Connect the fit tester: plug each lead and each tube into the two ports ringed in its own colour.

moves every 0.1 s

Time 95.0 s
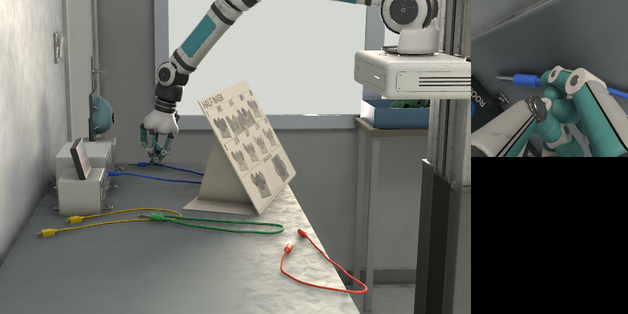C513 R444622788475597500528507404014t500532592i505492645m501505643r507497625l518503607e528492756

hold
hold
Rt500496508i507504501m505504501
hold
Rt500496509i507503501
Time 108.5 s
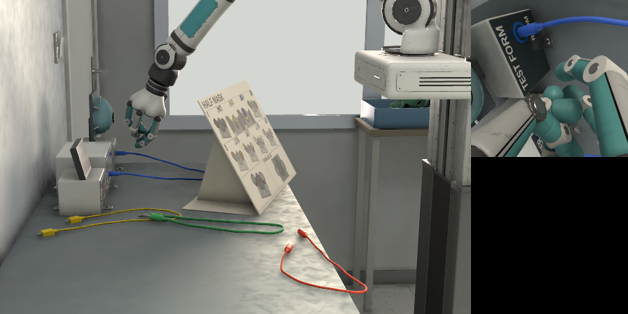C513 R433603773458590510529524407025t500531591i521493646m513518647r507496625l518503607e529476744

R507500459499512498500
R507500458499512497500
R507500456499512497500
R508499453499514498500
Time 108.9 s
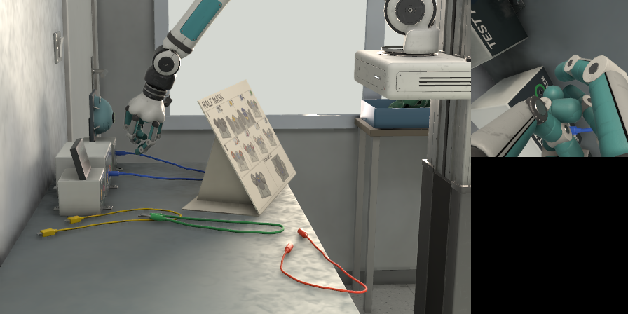C513 R435604755463592516513522403025t500531591i521493646m513518647r507496625l518503607e528472733

R509500449498515498500
R509500446498516498500t500497509
R509500446498516497500
R509500446498516497500
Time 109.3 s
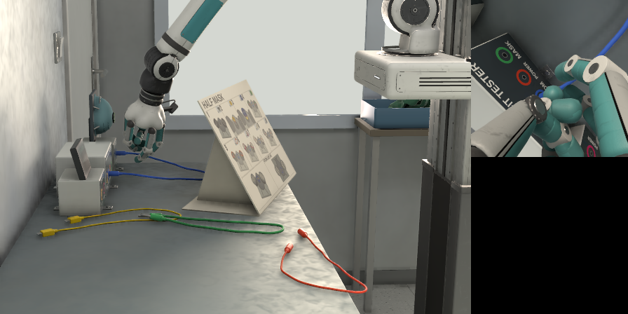C513 R439604733471593522492520402025t500531592i521493646m513518647r507496625l518503607e528471719

R510500446498516498500r502491490
R509500446498515498500
R509500447498515498500
R510500447497515498500t500497508
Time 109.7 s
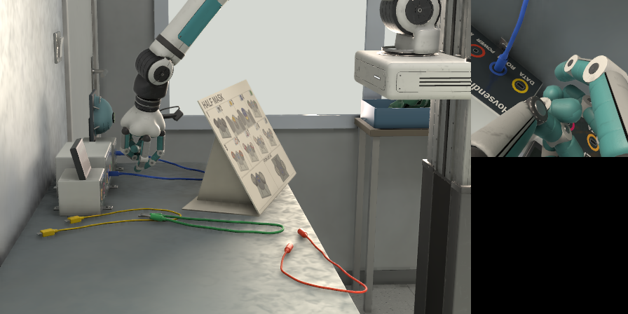C513 R443605709479594526470519406025t500531591i521493646m513518647r507496626l518503607e528473706

R510500447497515498500
R510500448497515498500t500497508
R510500448497515498500t500497509
R512499448497511499500
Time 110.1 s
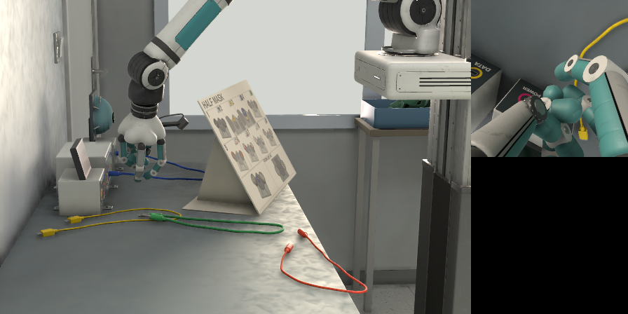C513 R447605686487596526450516415026t500531591i521493646m513518647r507496625l518503607e529478694

R517498450497506499500
R523496455496497500500
R528494461495489501500
R528493470495485501500
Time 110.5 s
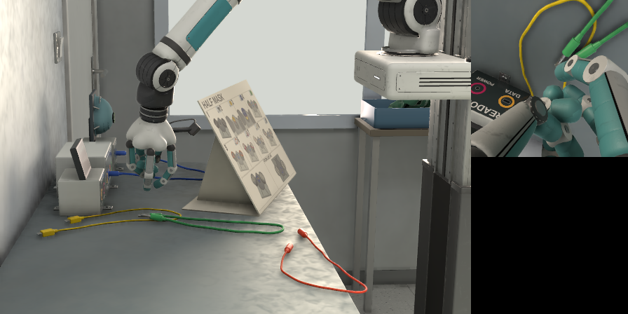C513 R454604667488597522450513415025t500531591i521493646m513518647r507496626l518503607e534475685

R525494479496484500500t500497508
R520495486497485500500
R516496490497488500500t500497508
R512497494498491500500t500497509
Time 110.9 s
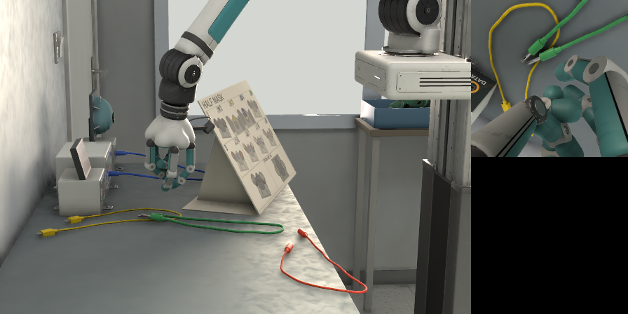C513 R465602657483598513472508404026t500531591i521493646m513518647r507496626l518503607e539468683

R508497497499494500500
hold
hold
R501499501
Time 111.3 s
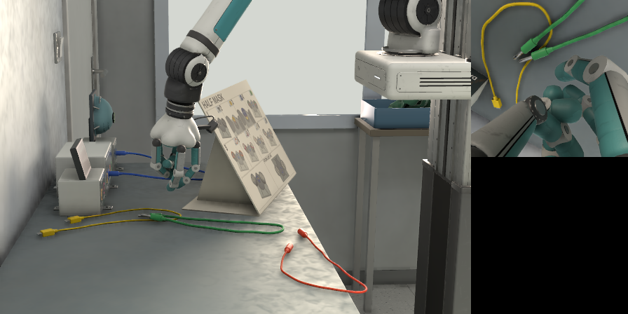C513 R467602656482598511477507403026t500531591i521493646m513518647r507496626l518503607e540466683

R501499501
Rt500496508
hold
hold
R501499502t500497509
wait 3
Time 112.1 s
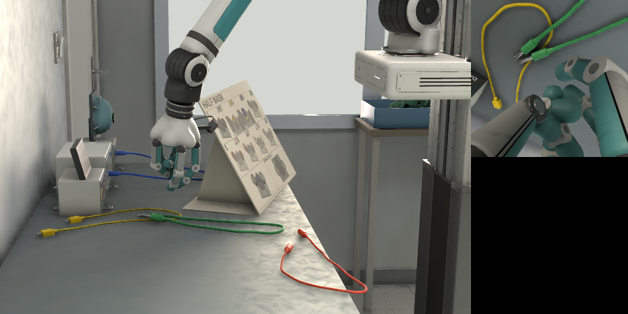C513 R467602656482598511477507403025t500531591i521493646m513518647r507496625l518503607e540466683

R500502503499499500500
R498507504499498500500
R496514505499497500500t500497508
R495519506499496499500
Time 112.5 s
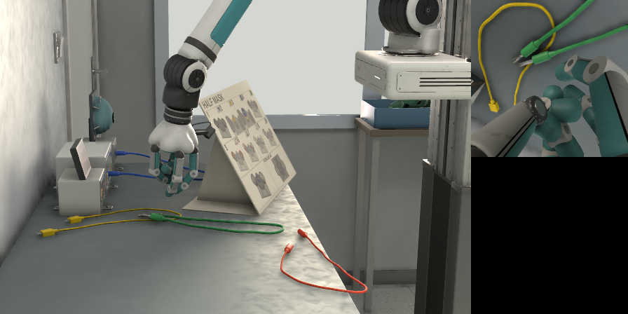C513 R465606658482598510480506402025t500531591i521493646m513518647r507496626l518503607e538468684

R495522508499495499500t500497509
R494524508499494499500
R495521507499495499500
R496517505
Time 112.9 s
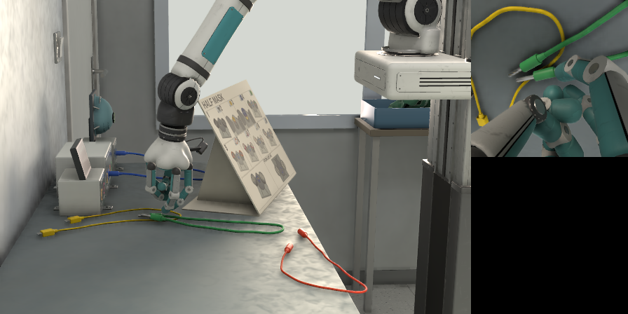C513 R463616660484598507487505401026t500531592i521493646m513518647r507495625l518503607e533476685

R497513503500499500500
R499511503500499500500
R499508502
R500506502t500497508
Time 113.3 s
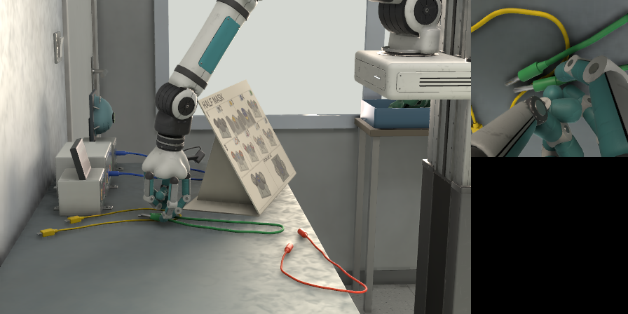C513 R461621661484598507488505401026t500531591i521493646m513518647r507496626l518503607e531480685

hold
Rt500497509
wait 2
R500499501i494502500m496495500
hold
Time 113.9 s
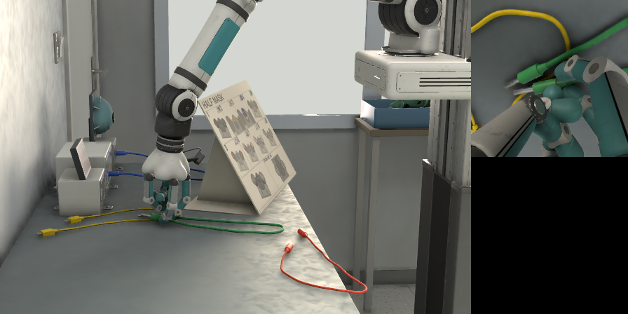C513 R461622661484598507488505401025t500531592i521494646m513518647r507496625l518503607e531481685

hold
Ri494502500m496494499
Rt500497508i494502500m496493498
hold
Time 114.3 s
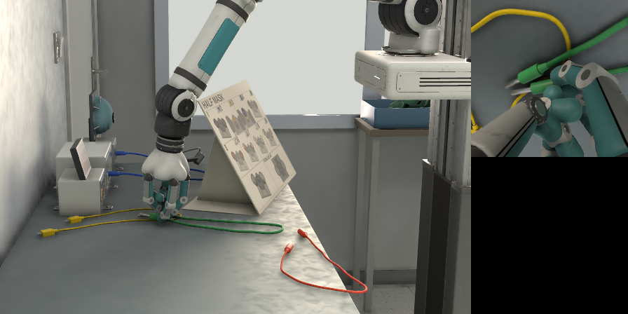C513 R461622661484598507488505401021t500531591i514494647m508513647r507496626l518503607e531481685

Ri494503499m497491497
R501499501t500497509i494505498
hold
Ri496506498m500494498
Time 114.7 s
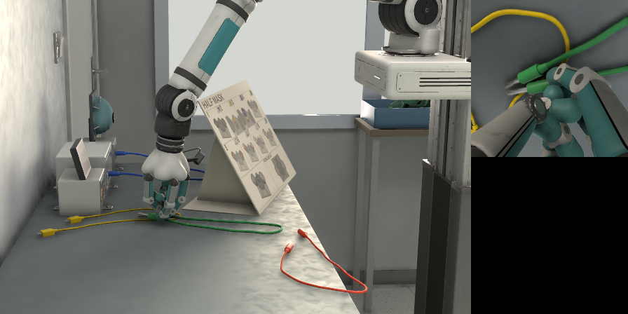C513 R461622661484598507488505401019t500531592i511494648m505511647r507496625l518503607e531481685

hold
hold
R501498501
R501497501
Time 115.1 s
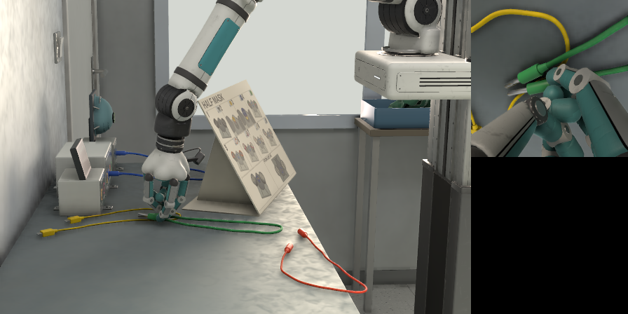C513 R461622661484598507488505401019t500531591i511494648m505511647r507496626l518503607e531481685

R501493501
R500487502
R497479505500499500500
R493472509500498500500
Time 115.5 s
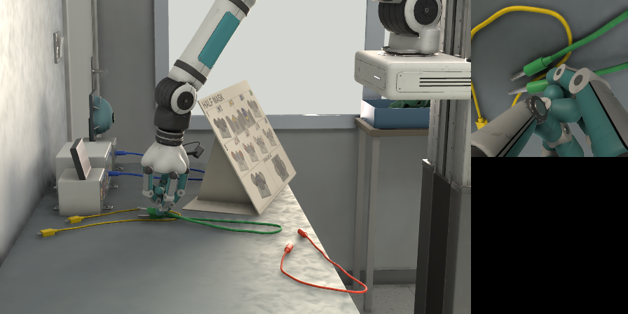C513 R461617662484598507489505401019t500532592i511494648m505511647r507496626l518503607e532478686

R486464515500496500500
R481460521501495499500
R478457524501495499500
R477456525501494500500
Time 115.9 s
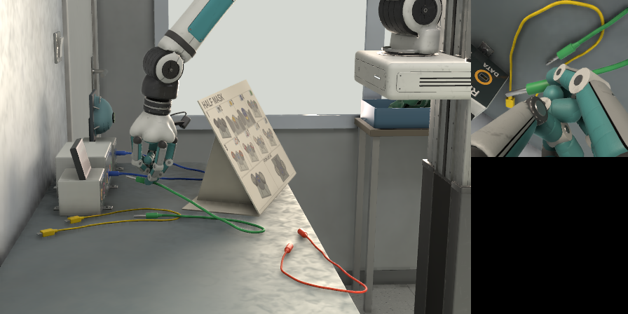C513 R453601669484599507495506400019t500531591i511494648m505511647r507496626l518503607e534469692

R477458529501493500500
R478463534501493500500
R483475543501493500500
R489490550501493500500
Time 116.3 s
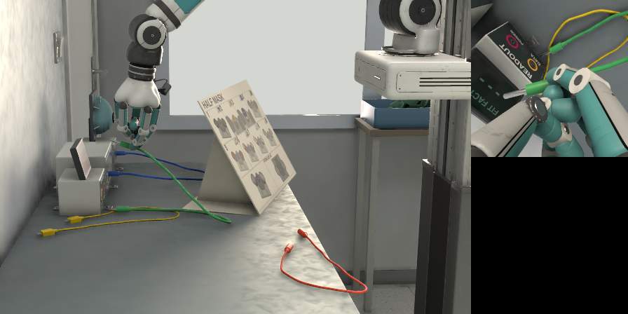C513 R444586684484598506506507400019t500532592i511494648m505511647r507496626l518503607e534464701

R496504553501493500500
R501514553501494500500
R504519553501494500500
R504521553501494500500
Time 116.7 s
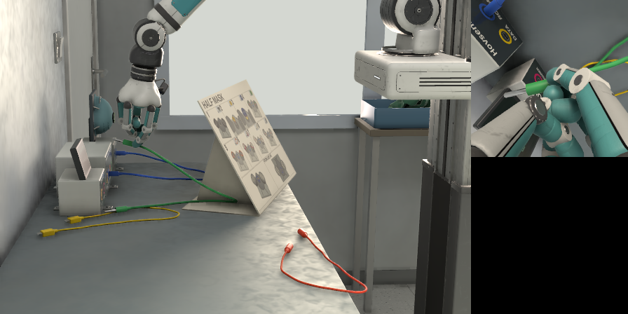C513 R443591707483598506516508402019t500531592i511494648m505511647r507496626l518503607e532464712

R504521552501494500500
R504521552502494500500
R504520552502494500500
R504520551501495500500
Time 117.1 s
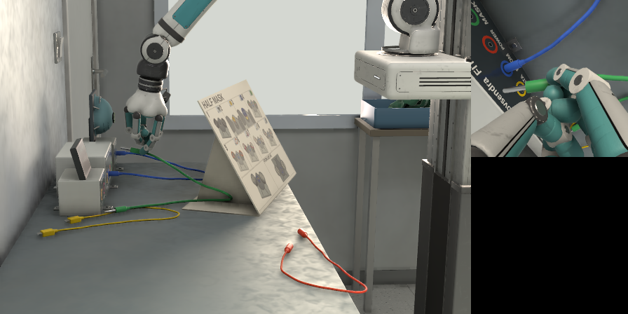C513 R444600729483598506525510404019t500532592i511494648m505511647r507496626l518503607e529468723

R502521549501495501500
R499521545501495501500
R494520535501496500500
R490518524501497500500
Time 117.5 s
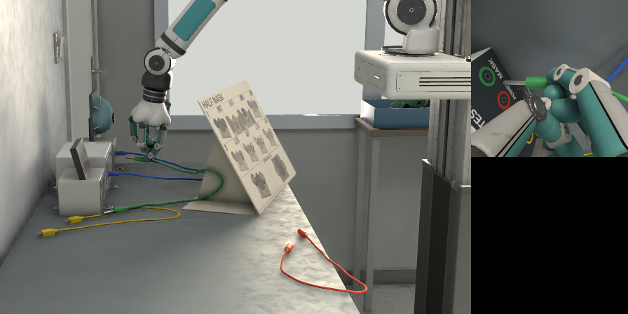C513 R443609748483598505531511406018t500531592i511494648m505510647r507495625l518503607e526476733

R490513513
R492508505
R496503501t500496508
hold
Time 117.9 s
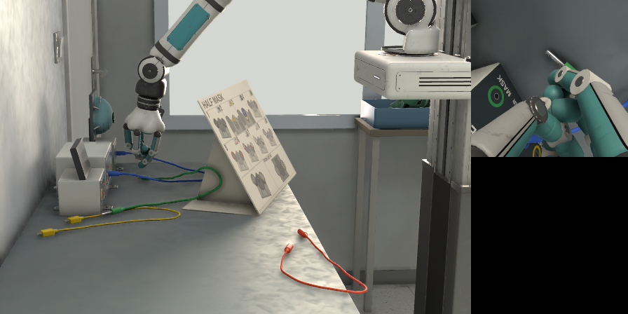C513 R439614751483598506533511406017t500531591i511497648m505508646r507496625l518503607e524482734

hold
Rt500497509
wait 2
R501499499
hold
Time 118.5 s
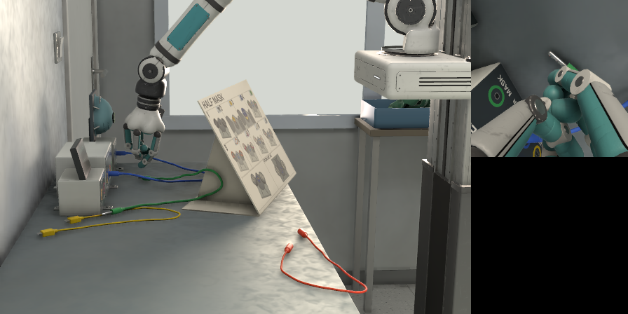C513 R439614751482598506533511406017t500531591i511497648m505508646r507495625l518503607e524482734

hold
Rt500497508
hold
Rt500497509
Ri506498501m504504501
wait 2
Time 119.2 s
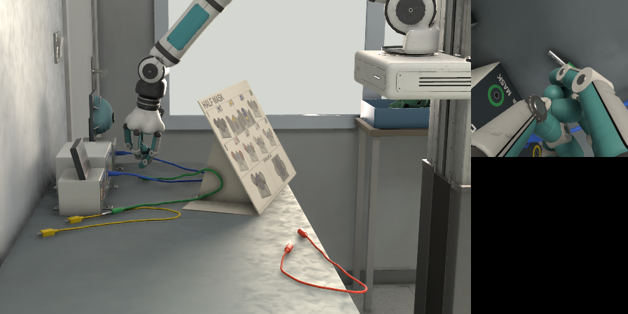C513 R439614751482598506533511406018t500531592i513496648m506509646r507495625l518503607e524482734

Ri506498500m504505500
Ri506498500m504505500
Ri506498500
Rt500497508i504499499m504505500
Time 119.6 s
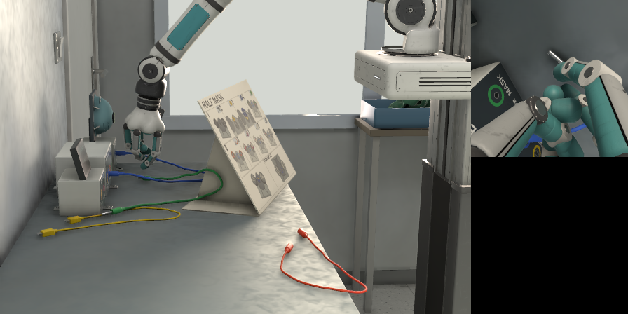C513 R439614751482598506533511406022t500531591i519494648m510514646r507495625l518503607e524482734

hold
Rt500497509i500500499
Ri500500499
hold
hold
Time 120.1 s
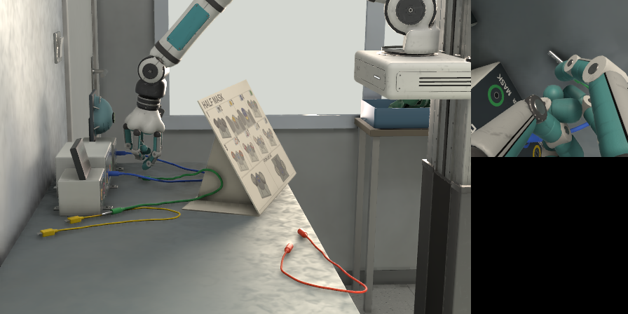C513 R439614751482598506533511406026t500531592i521493647m513518646r507495625l518503607e524482734

R501500500500502500500
R501500499499506500500
R502500498499510500500
R504500498499514500500t500497508
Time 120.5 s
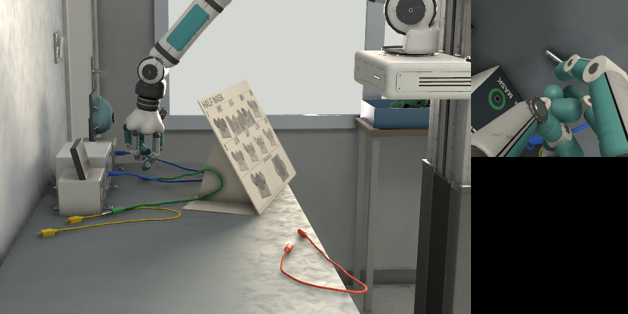C513 R440614750483598507522510403026t500531591i521493646m513518646r507495625l518503607e524483734

R505501497499520499500
R505502496498524499500t500497509
R506502496498526500500
R507502496498527500500
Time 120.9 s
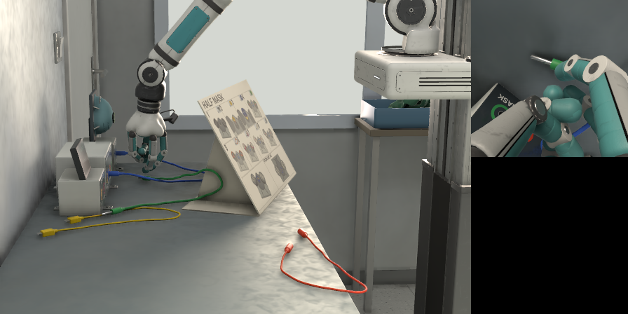C513 R442615749487599509492508401026t500532592i521493646m513518646r507495625l518503607e524483732

R507503495498528500500
R506504496498527500500
R506505497498524500500
R505506498498521500500
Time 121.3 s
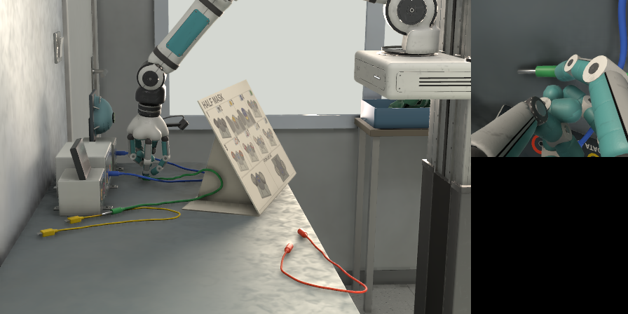C513 R444618747491599511451505413026t500532591i521493646m513518646r507495625l518503607e523484731

R504508498499516501500t500496508
R503509499499512501500
R503509500499507500500
R501507501500503500500t500497509
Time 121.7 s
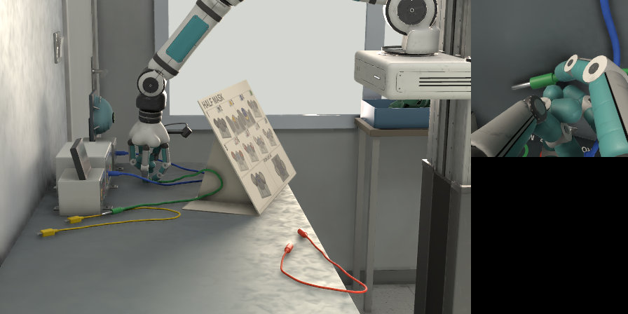C513 R445622747492599511438504422026t500531591i521493646m513518646r507495625l518503607e522487730

R500504501
R501501501
hold
hold
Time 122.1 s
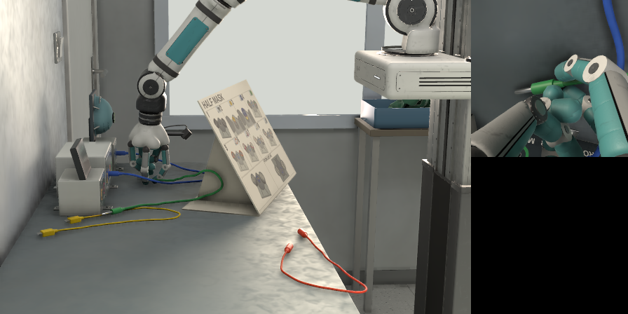C513 R445623747492599512438504422026t500531591i521493646m513518646r507495625l518503607e522488731

hold
Rt500497508i494502500m496495500
hold
Rt500497509
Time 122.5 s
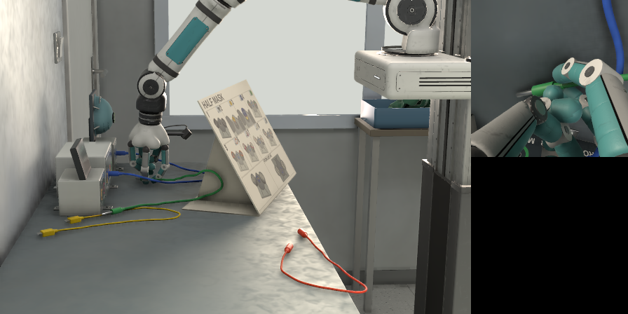C513 R445623747492599512438504422023t500531591i517494647m511515647r507495625l518503607e522488731

Ri494502500m496495500
Ri494502500m497495500
Rm497495500
Ri494504499m498493499
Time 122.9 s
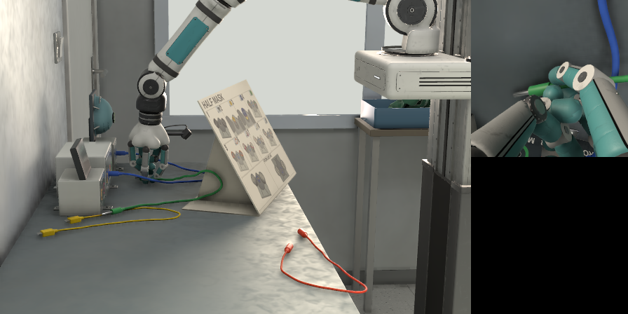C513 R445622747492599512438504422020t500531592i513494648m507513648r507495625l518503607e522488731

Ri494505498m499492498
hold
Rt500497508
Ri497506498
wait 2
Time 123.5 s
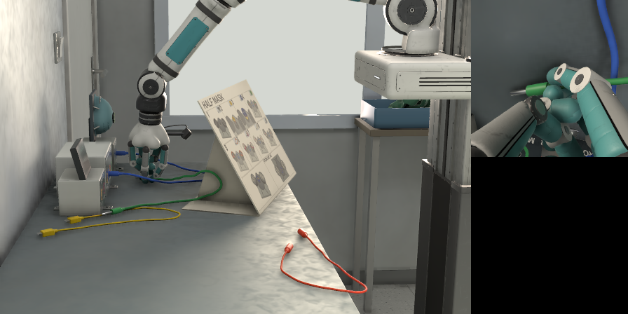C513 R445622747492599512438504422019t500531591i511494648m505511648r507495625l518503607e522488731

R501499500
R501498500
R500494501500499500500
R500490501500496500500
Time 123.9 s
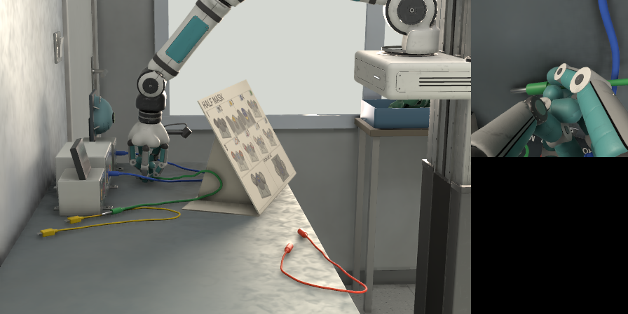C513 R445621747492599511439504421019t500531591i512494648m505512648r507495625l518503607e522487731

R499489502501492500500
R498489503502487501500
R497490503502483501500
R497492504502479501500
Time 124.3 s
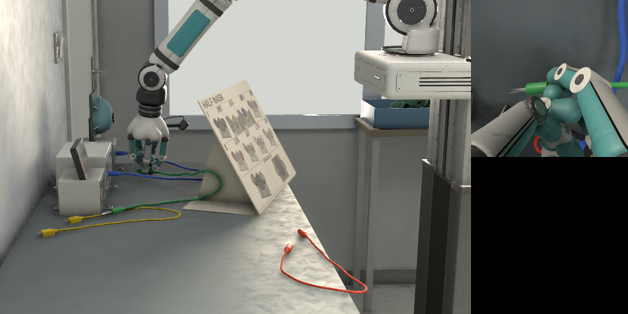C513 R444618748489599512454506412019t500531591i512494648m506512648r507495625l518503607e523484731

R496493505503476501500
R496494505503475501500
R497495504503474502500
R497497504503474502500
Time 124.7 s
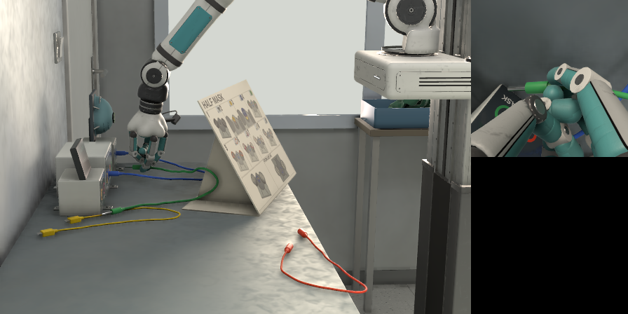C513 R441615750482598511493510401019t500531591i512494648m506512648r507495625l518503607e524482732

R497497504503476502500
R498497504502477502500
R499497504501480502500
R499498504501485502500
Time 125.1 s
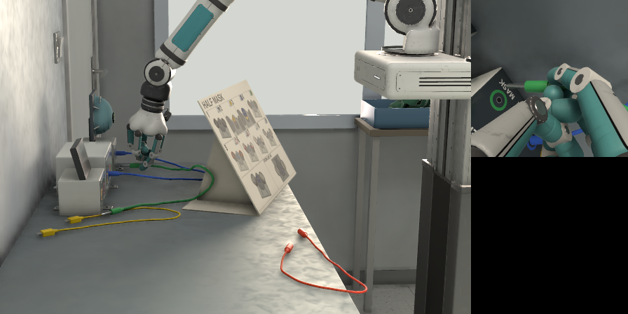C513 R440614751477597507524513404019t500531591i512494648m505512648r507495625l518503607e525480734

R499499502501489502500
R500499501500493501500
hold
R501499501500499500500
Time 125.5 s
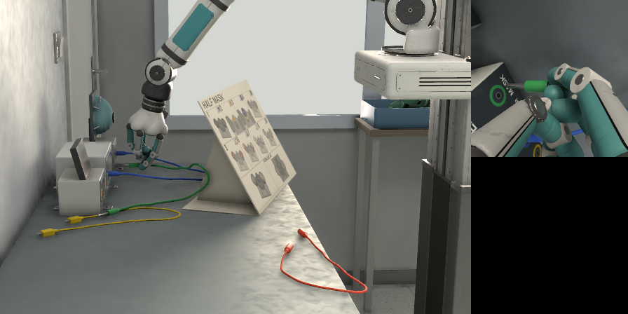C513 R440614752475597505532513406019t500531591i512494648m505512648r507495625l518503606e525480735

hold
hold
R501499500500499501500
R500498500500497501500
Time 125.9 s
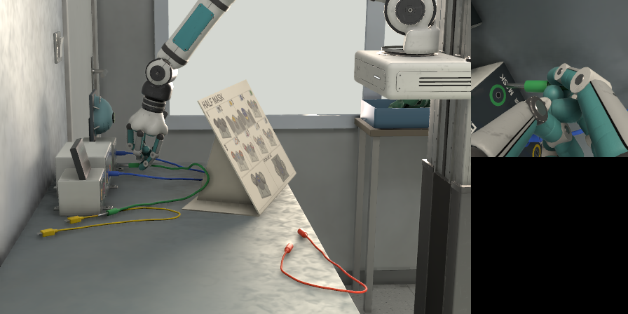C513 R439614752475597505534514407019t500531591i512494648m505512648r507495625l518503607e525480735

R500498500500495501500
R499499500500494502500
R498499500500493503500
R497498500500493502500
